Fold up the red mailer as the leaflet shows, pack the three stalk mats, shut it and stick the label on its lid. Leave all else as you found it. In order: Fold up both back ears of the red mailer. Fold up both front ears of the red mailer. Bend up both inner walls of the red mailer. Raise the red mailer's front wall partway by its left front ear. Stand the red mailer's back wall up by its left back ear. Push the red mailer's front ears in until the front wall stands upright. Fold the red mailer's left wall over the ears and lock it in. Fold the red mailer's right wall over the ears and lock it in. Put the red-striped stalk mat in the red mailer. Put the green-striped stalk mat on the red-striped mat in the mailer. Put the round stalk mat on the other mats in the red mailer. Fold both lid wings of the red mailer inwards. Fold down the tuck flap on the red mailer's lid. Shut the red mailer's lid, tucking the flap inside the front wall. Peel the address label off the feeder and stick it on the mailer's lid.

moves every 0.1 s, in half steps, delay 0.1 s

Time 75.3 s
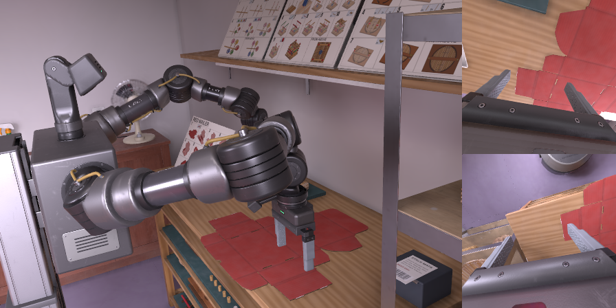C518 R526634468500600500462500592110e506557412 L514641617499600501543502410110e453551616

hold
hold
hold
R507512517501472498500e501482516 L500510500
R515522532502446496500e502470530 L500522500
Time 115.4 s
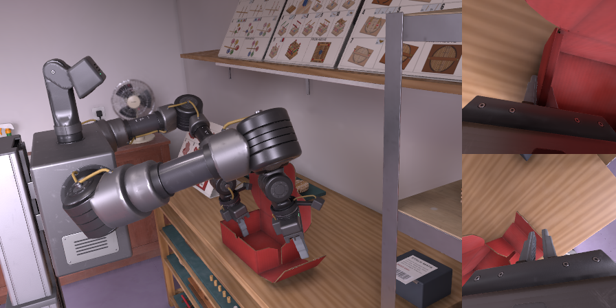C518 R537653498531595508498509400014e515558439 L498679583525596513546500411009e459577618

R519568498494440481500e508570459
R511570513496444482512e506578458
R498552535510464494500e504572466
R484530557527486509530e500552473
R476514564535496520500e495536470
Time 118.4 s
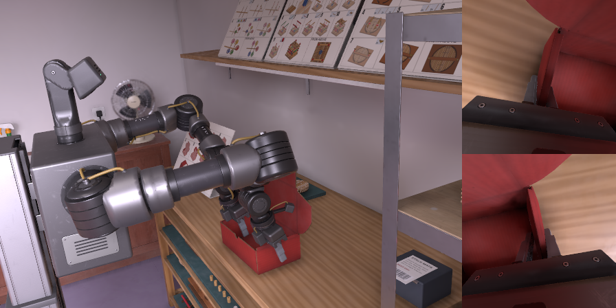C518 R523675534529594515546500411020e517576474 L498679583526596513546500411009e459577618

hold
R507502495
R506502496499500502494
hold
hold
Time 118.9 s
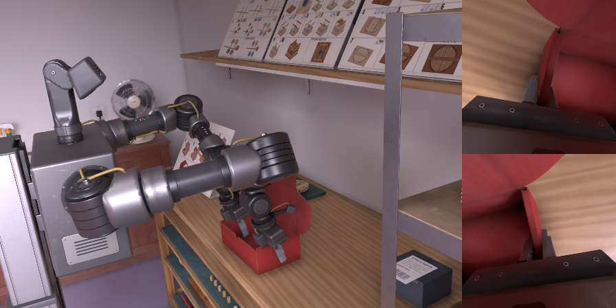C518 R524675533529594516546500411012e518576473 L498679583526596513546500411009e459577618

R505502498498500499500
R505512498
R505522498
R505532498e500514509
R504540497e501522507
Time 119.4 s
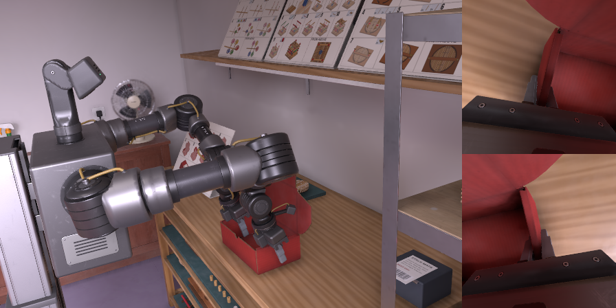C518 R524676533529594516546500411010e518577473 L498679583526596513546500411009e459577618

R503540499e501526507
R504544500e502530501
R505540498
hold
hold
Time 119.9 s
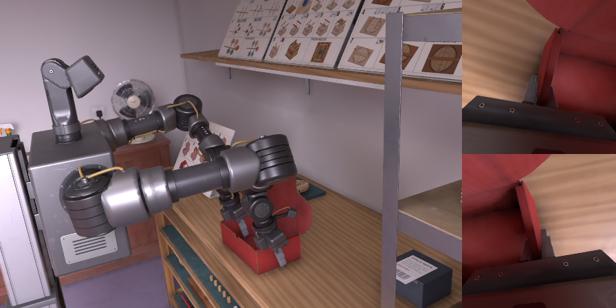C518 R523679533527595514546500411010e518578474 L498679583526596513546500411010e459577618

hold
R506518501 L507510504
R505504498504500493514 L507502504504498493515
R504500500
R504500500
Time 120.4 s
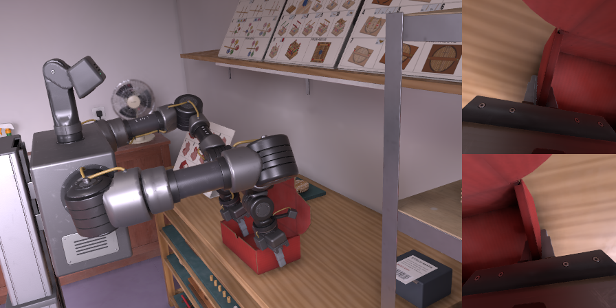C518 R523679532525596513546500411010e518578474 L498678583526596513546500411010e459577618

hold
hold
hold
R500498500 L500498500
R493458496 L495458497
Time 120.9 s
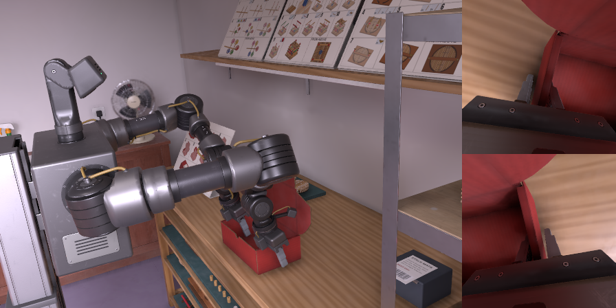C518 R524678533528595514546500411024e518577474 L499678583528595514547499412024e459576618

R486412493 L488414494e487428498
R478388486 L478388491
R476394481501496498516e485416472 L470394498503504499538
R499418479496476503500 L479424545510524498500
R526442480494454508500 L492452595518546496500
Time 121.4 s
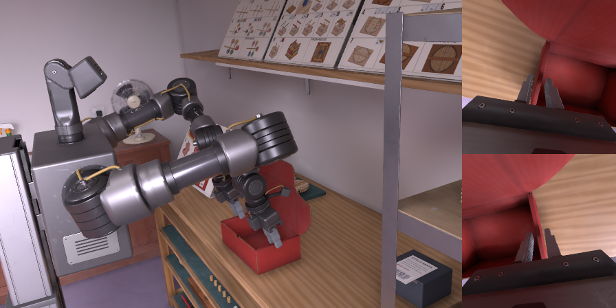C518 R520658530529594515547500412024e516562469 L494658582529594515546500411024e455560619

R544454480493442510500 L500470623523556494500
R549452480494438508500 L506474629526558493500e413490595
R548448482495438504500 L509478626531554491500e418498581
R549446483496438503500 L513482624535550489500e424510569
R553448484496438503500 L522492624539546489500e432524562
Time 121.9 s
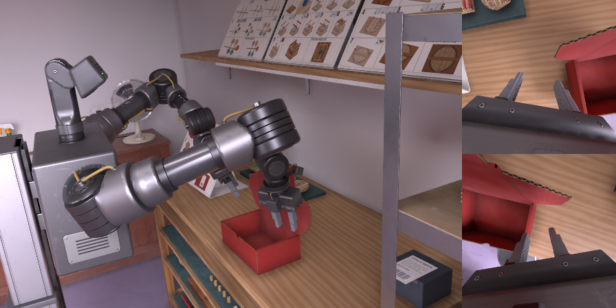C518 R529644525514597521583500444040e514554453 L495648611542589518503519402062e435555641

R555448490499438502500 L530498621541542490500e434546563
R553452498500436500500 L535504619544538489500
R547456500500436500500 L541508618546534490500
R538460506502438501500 L546510616548530489500e459558535
R528470512504438502500 L550512613550528490500e469562529
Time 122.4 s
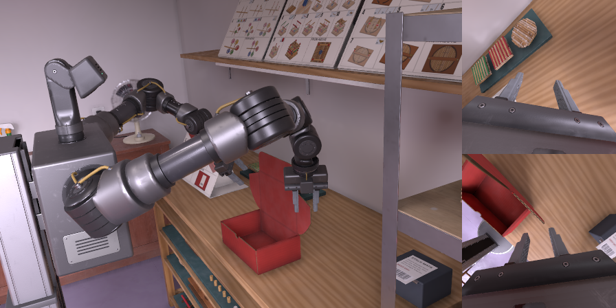C518 R542632522501597523600500492040e512548452 L501648639557577529474550418062e419565655

R510488523505438503500 L552516614551526493500e472566524
R492500532504444505500 L554518613551524493500e482568518
R489504521503464504500 L556520614553522493500e493568510
R495502509 L553516606550520494500e504556500
L534508565534514495500e512534499
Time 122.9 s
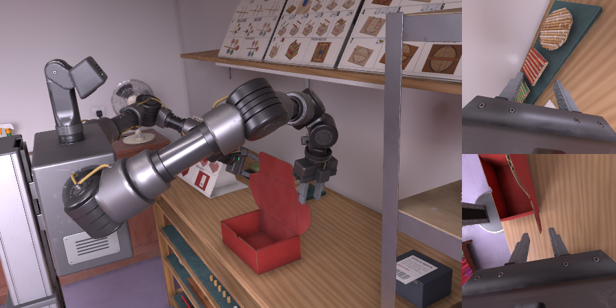C518 R545627528485596523589503545040e510546464 L516652672571554546462584460062e414581660

R499502497 L515500519
hold
L502500496
hold
L507518508501500498500
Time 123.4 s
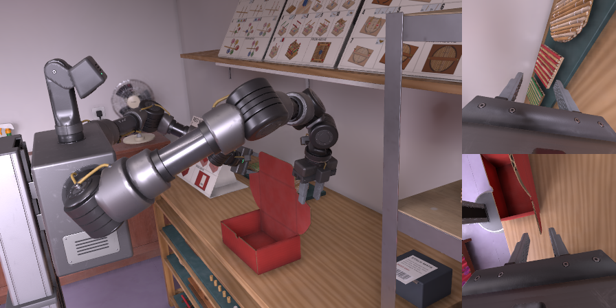C518 R545627528485596524589503545040e511546464 L520653681575545549462589475062e415585660

L514544525504500493500
L521560533505500489500
L526558529508500488500
L530546520509500487500
L531530518509500487500
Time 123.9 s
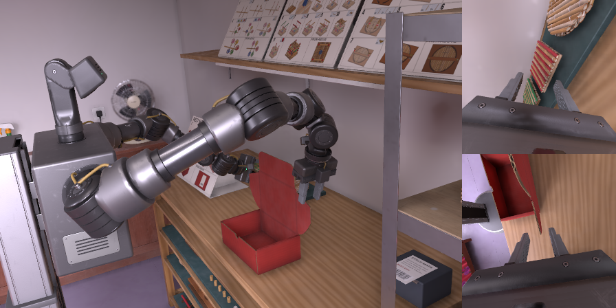C518 R545627528485596524589503545040e511546464 L525663687577539551467592478062e420595657

L531514518507500486500
L530506520508500488500
L528506519507500490500
L519506512503500495460
L506506505501500498460
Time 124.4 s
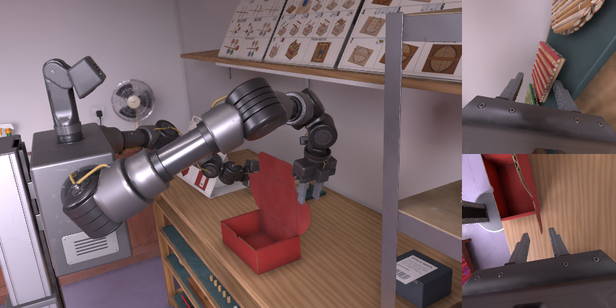C518 R544627528485596524589502545040e511546464 L532666691580527553478596485061e427605651

L505506503501500498460
L501500498501500498460
L499496497500500500470
hold
hold
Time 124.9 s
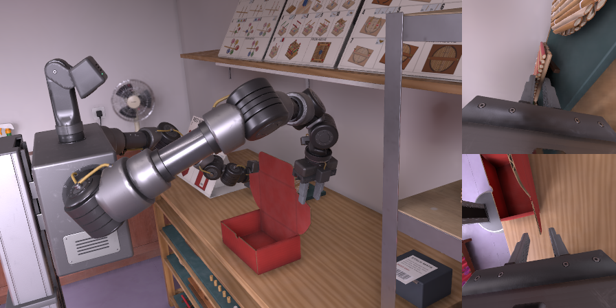C518 R545627528485596524589503545040e511546464 L533667692581526553478597485016e428606650

hold
L496488498
L491464495
L491458495
L494474499
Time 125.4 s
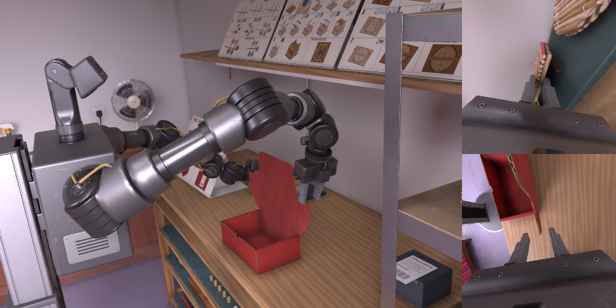C518 R545627528485596523589503545040e511546464 L532664691581526553478596485016e427603652

hold
hold
hold
hold
hold
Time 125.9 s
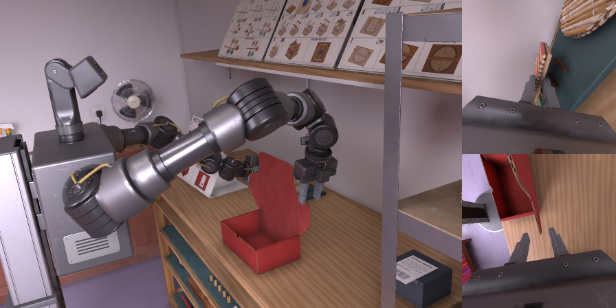C518 R545627528485596523589503545040e511546464 L532661691581526553478596485016e425601653

L498498499
R499500497 L496496498
hold
hold
hold
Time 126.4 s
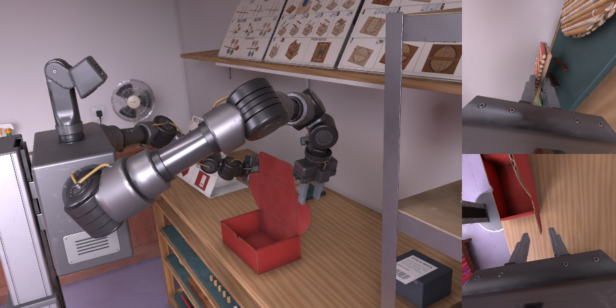C518 R545627527485596523589503545040e511546464 L531661691581526553478596485016e425600654

hold
L489454474494496504500
L476410445489492508500
L467384429486490511500
L460390425485490512500
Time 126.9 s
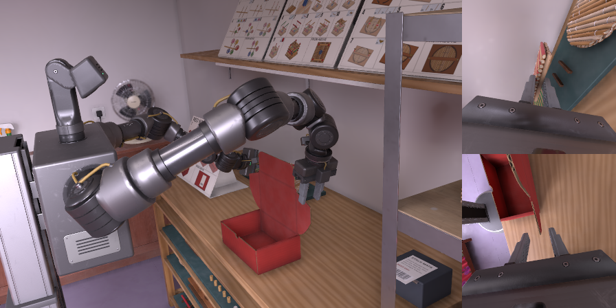C518 R545628528485596523589503545040e511546464 L529652686578531554476595481016e421592657

L455396425484492514500e468424510
L448400426483492516500e481426502
L440406424482492518500e497426492
L432412422481492519500e504422484
L425416419481494519500e506418479
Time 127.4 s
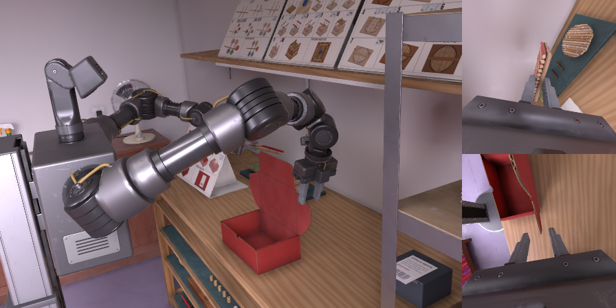C518 R545627528485596523589503545040e511546464 L514624664569550553465587464016e413573660

L420424419480494521500e499398470
L416436414478496520500e490374459
L412448410478498520500e476364450
L411462402480500521500e469370442
L413474394480504521500e473394443
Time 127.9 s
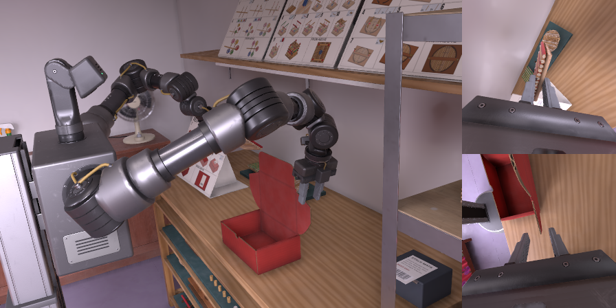C518 R545627527485596523589503545040e511546464 L493607642558569543453572448016e411546652

L423490386483506520500e489426452
L437506382484508519500e504434444
L458524377487510516500e530442432
L474536372491512513500e558456422
L497546370496514512500e588476412
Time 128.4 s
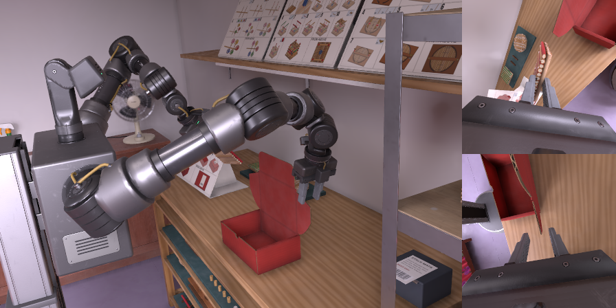C518 R544627528485596523589503545040e511546464 L477608612550581530440557444016e410524637

L519552375501514507500e607492402
L537558380503514504500e616508389
L551560387504514500500e612522382
L562558392508514497500
L568556398511512497500
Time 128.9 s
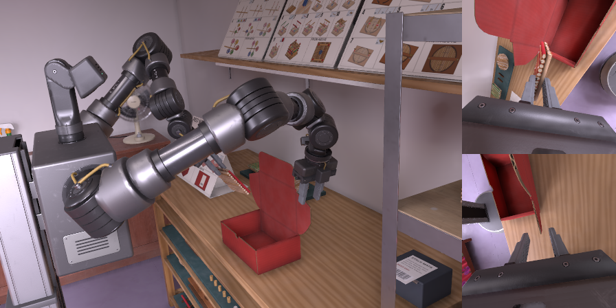C518 R545627527485596523589503545040e511546464 L485622581549583526431555453016e436523610

L577556402512512495500
L577550411511512492500
L551532445
R499498502 L519510481
hold
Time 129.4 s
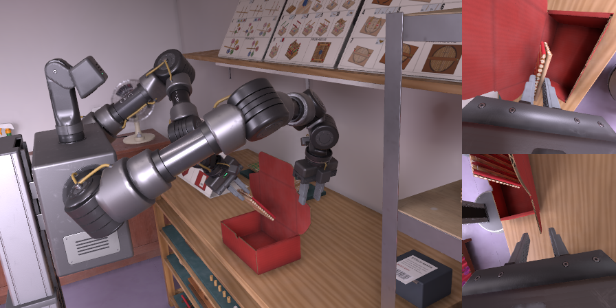C518 R545628527485596524589503545040e511546464 L502634561555579528430561463016e455536583

hold
L499500502
hold
hold
R501502498 L503500499
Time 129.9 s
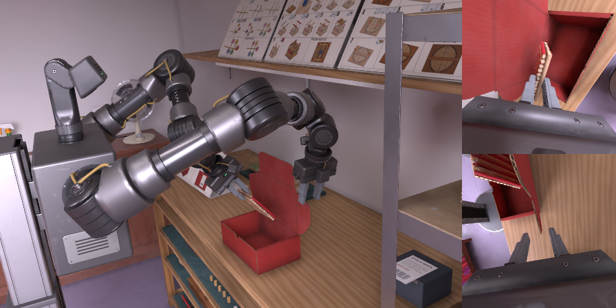C518 R545627527485596524589503545040e511546464 L501634561555579528430562463016e455536584

hold
hold
L500500500
hold
hold
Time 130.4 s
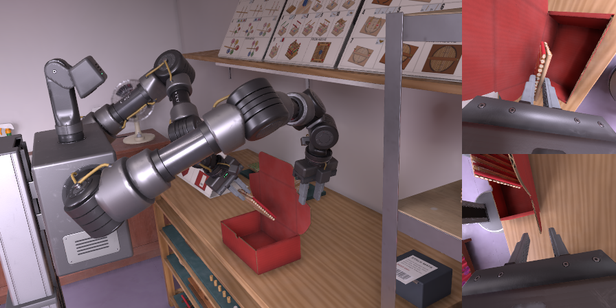C518 R545628527485596524589503545040e511546464 L502634561555579528430562463016e456537584

L501542503505500496500e520528479
L503586504506500492500e540564458
L504608505510500485500e549590435
L506600505512502481500e543594430
R500500500 L505580503507502486500e531584448
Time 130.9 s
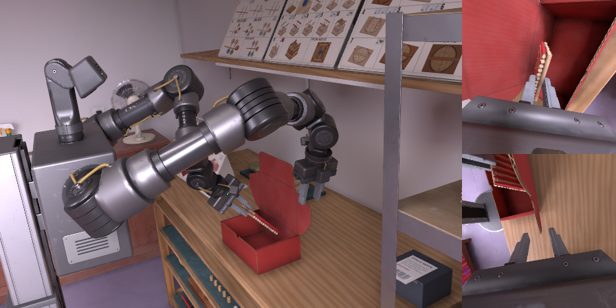C518 R545628527485596524589503545040e511546464 L503651562560573532435568467016e462548576

L507556504503500495511e522566493
L508540506495500509500e512540538
L505530507490500520519e505524573
L504522505485500528500
L502520501481500533513
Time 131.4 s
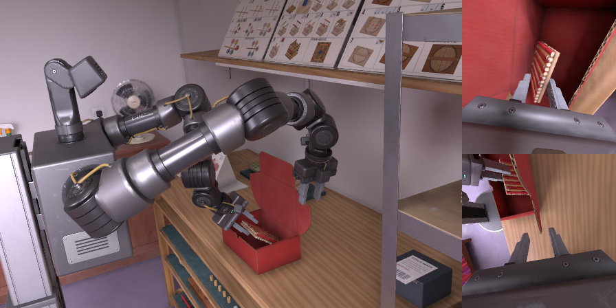C518 R545627527485596524589503545040e511546464 L504663563557577530432564466035e467562577

L497522496480500535500
L493528496480500535518
L496534498481502537500
L504538502482502536524
L509536505483500529500
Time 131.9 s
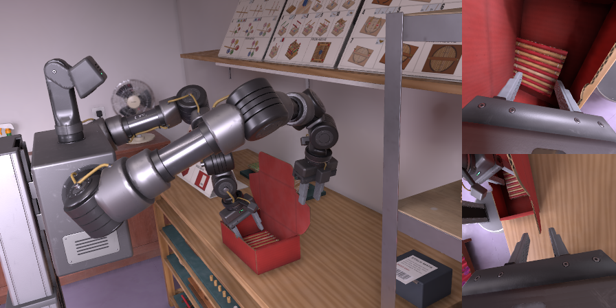C518 R545627527485596524589503545040e511546464 L504671563529594516416533458072e466566595

L511532505485500524517
L511520505490500520500
L508510502494500512500
L504504502496500507500
L502502501497500505500
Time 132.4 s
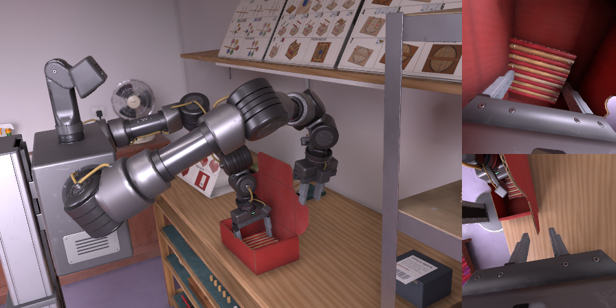C518 R545628527485596524589503545040e511546464 L506677564511599506411513455096e466573599

hold
hold
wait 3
R499498502
hold
hold
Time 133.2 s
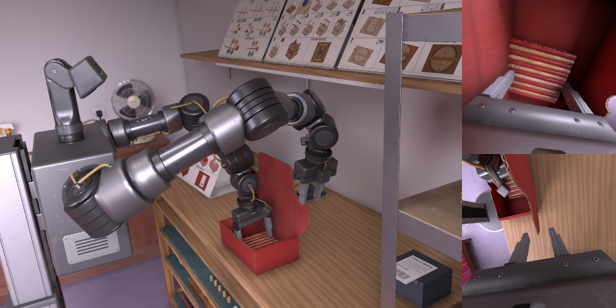C518 R545627527485596524589503545040e511546464 L507677564510599505411511455096e466573599

hold
L499486502
L499466502500500500484
R499500502 L500440500
L499422497
L498412499
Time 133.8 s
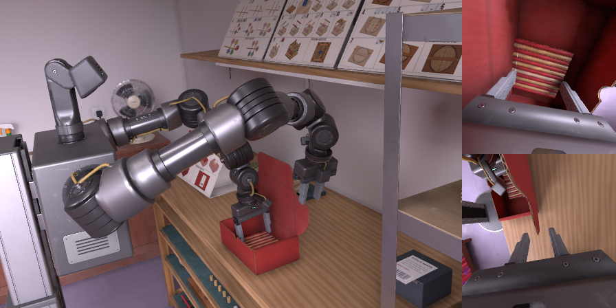C518 R545627528485596524589503545040e511546464 L507670564510599505411511455081e465568599

L493414505500498500482
L464432535504494497500
L435452570506488492500e453444570
L424466596507486486500e442452587
L431472608508486484500e436462589
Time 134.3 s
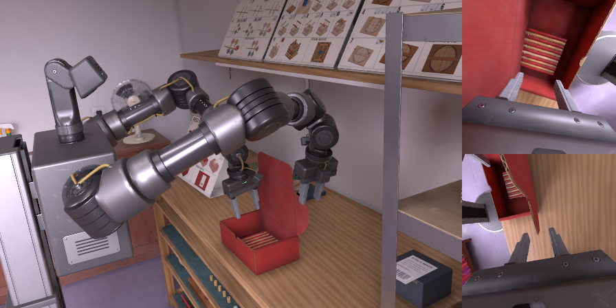C518 R545627527485596524589503545040e511546464 L500651571513599508414515452062e457553608

L449482618511486483500
R501500498 L467492620511486483500
L485500625511488483500
L499506628514488482500
L511510632516486481500
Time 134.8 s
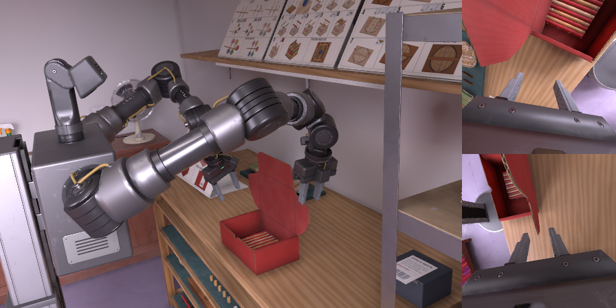C518 R545627528485596524589503545040e511546464 L488647601527595519424533444062e441548631

L520512627516484481500e461542559
L528512625517484484500
L534512626517484484500e474550543
L539512626520482483500e478554538
L539514626523482482500e485550528
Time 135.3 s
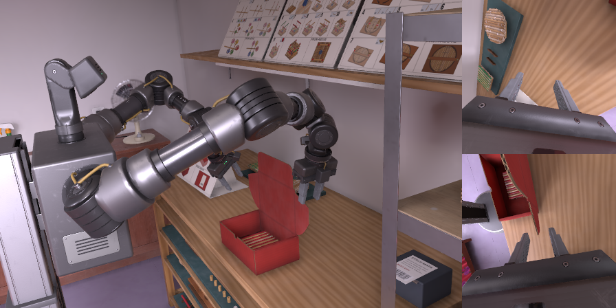C518 R545627528485596524589503545040e511546464 L494650634537586536438551441062e431558645

L542512623523480482500e494554520
L543508621523478482500e503554513
L543506621524478483500
L545504622526478484500
L545502622527476482500e525552490
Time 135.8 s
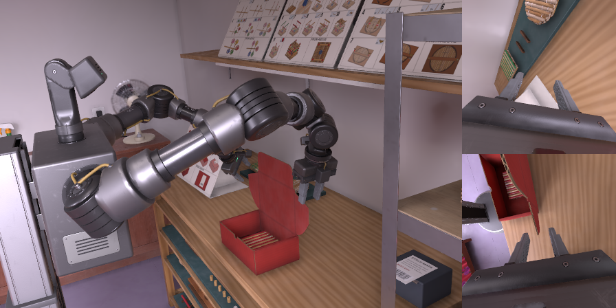C518 R545627528485596524589503545040e511546464 L504653667540571558458570443062e430571650

L542498623527474482500e531558487
L541496622527472482500
L536492613527474482500
L524494571520484488500
L512496524
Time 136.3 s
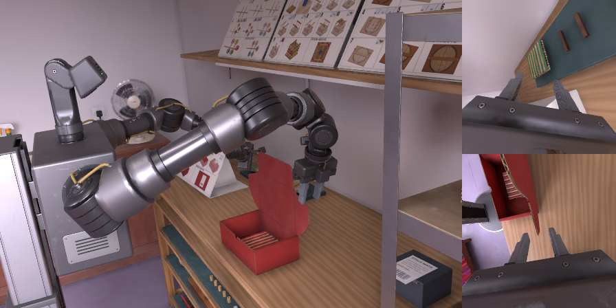C518 R545627528485596523589503545040e511546464 L514653699531550581481587454062e438584645

hold
hold
hold
L508528515506500496508e504534497
L513554531513500496500e512566486
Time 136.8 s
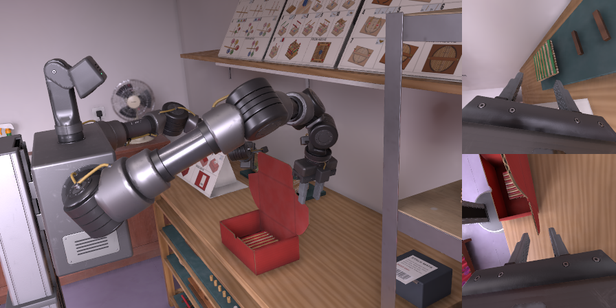C518 R545627528485596524589503545040e511546464 L515652702530546583484589457062e440587643

L510564537519500494500
L512552533522502493500
L512534529522502491500e508574475
L512520529522500491500
L509510534519500494500
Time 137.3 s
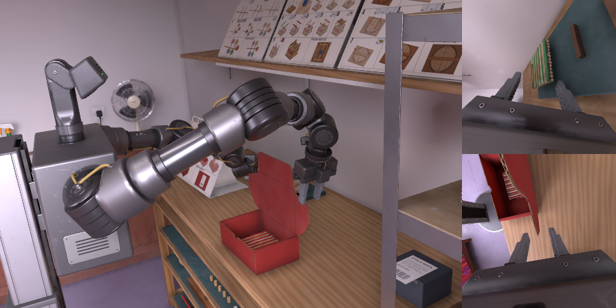C518 R545627528485596523589503545040e511546464 L518664710532533589488594469070e444604637

L513504531514502494500
L508504524
hold
L501504503502500501500
L500504500502500501460
